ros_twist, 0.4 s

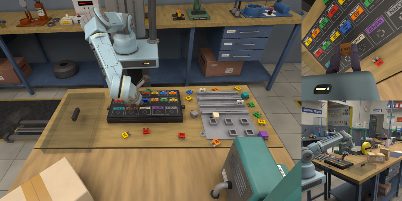R 622 117 944, -50 27 -82, 53 85 -5, 25. Base. Camera 1229 185 1485, -75 -3 -66, 1 100 -5

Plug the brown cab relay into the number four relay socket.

twist: {linear: {x: 0.000, y: -0.001, z: -0.002}, angular: {x: -1.05, y: 0.55, z: -1.70}}
gripper: {position: 0.015}
cmd_vel: {linear: {x: 0.000, y: 0.000}, angular: {z: 0.000}}
